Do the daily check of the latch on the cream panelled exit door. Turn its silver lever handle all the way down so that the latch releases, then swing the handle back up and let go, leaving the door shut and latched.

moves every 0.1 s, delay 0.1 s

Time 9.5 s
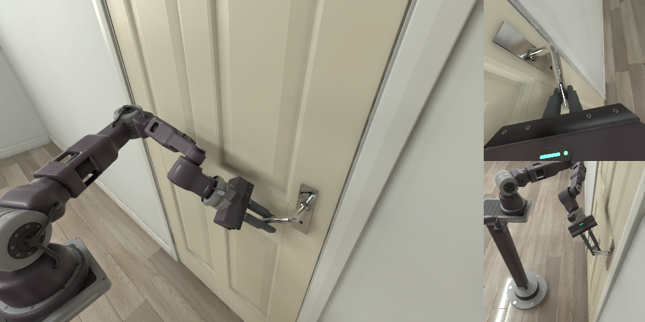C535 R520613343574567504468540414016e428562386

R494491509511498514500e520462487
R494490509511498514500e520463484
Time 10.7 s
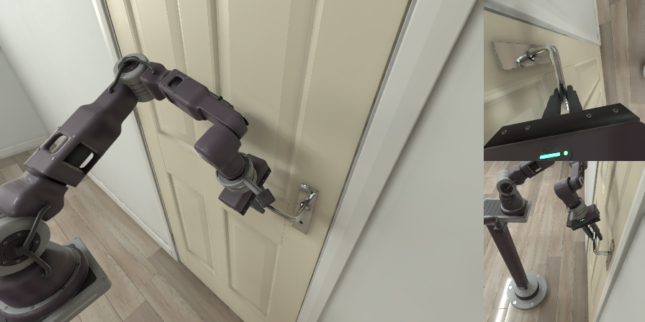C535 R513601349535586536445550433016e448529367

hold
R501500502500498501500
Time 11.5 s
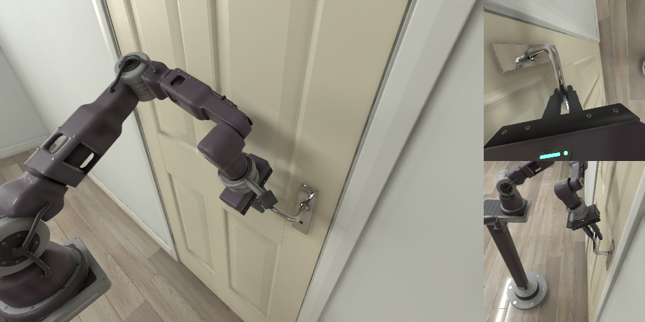C535 R513601349533587538444550434016e449528366

R499497501
R498494500
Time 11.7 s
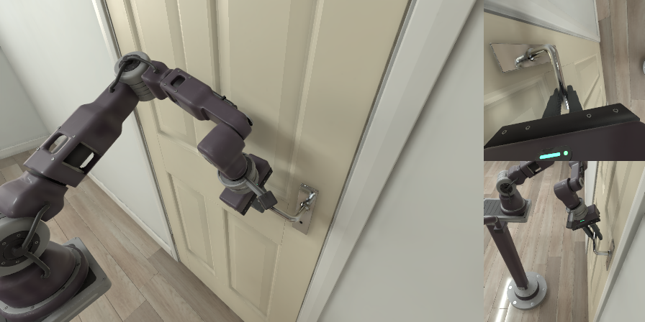C535 R513601349533586539444551435017e449528366

R495487494
R492478489499499500534e494487494
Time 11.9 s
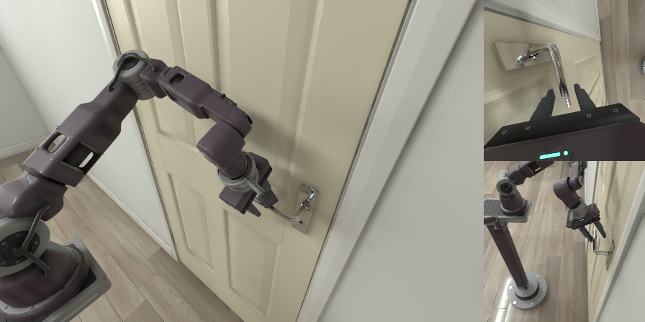C535 R512599348533586539445551434046e449526365

R487467483e490480491
R483460478500500500540e487474487
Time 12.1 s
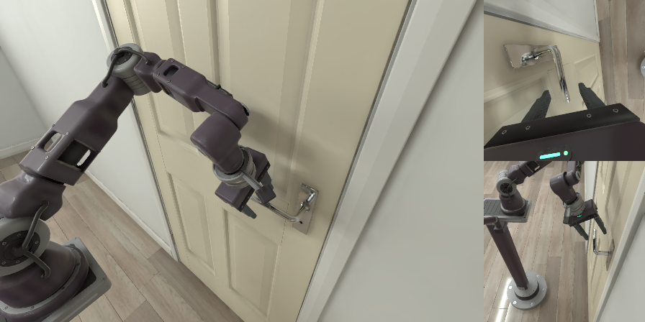C535 R509592345533586538445550433080e447522363

R478462473501500500530e487472483
R475468471
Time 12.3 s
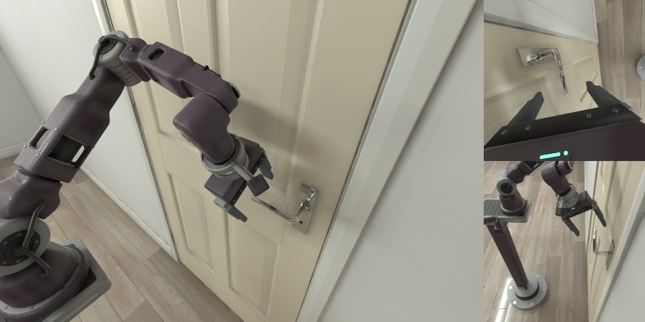C535 R506586341533586539445551434109e445519362

R479478474
R484487481
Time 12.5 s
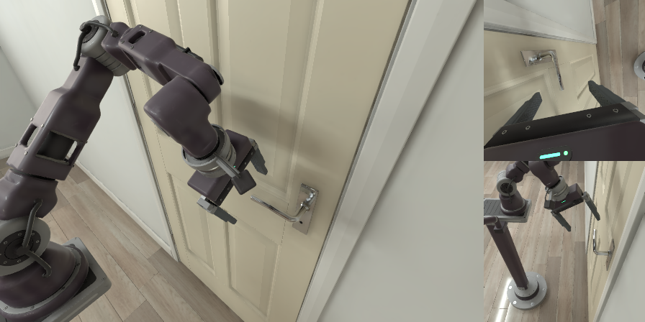C535 R501580336533586539445551434110e443514358

R492494489
R497498496
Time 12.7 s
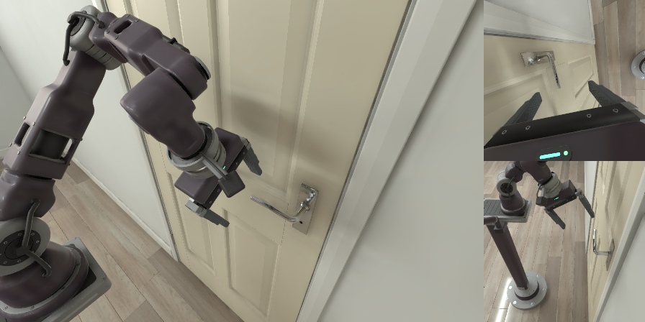C535 R498577332533586539445551434110e441510355

hold
hold
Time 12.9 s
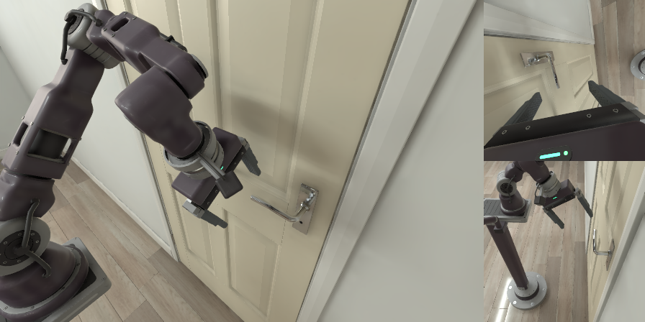C535 R498577332533586539445551434110e441510355

hold
hold
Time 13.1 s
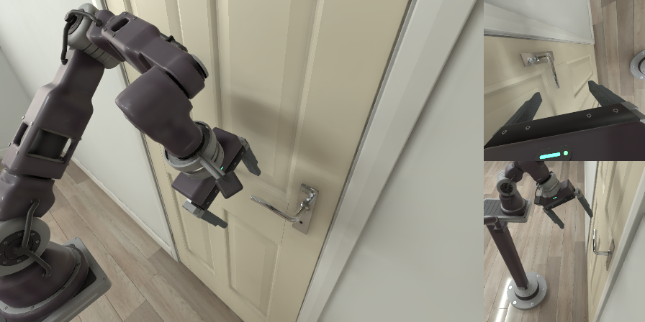C535 R498577332533586539445551434110e441510355

hold
hold
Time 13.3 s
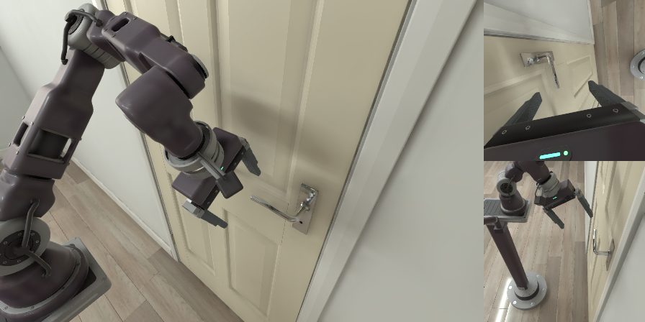C535 R498577332533586539445551434110e441510355

hold
hold
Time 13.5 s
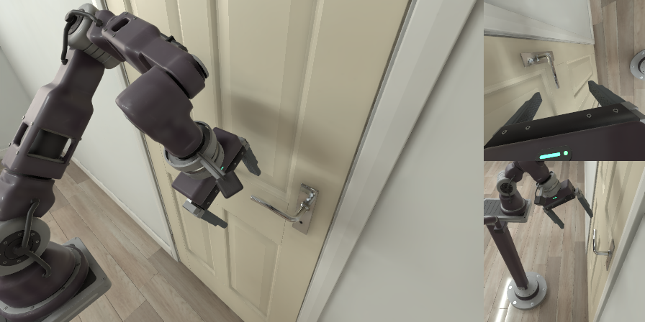C535 R498577332532586539445551434110e441510355

done
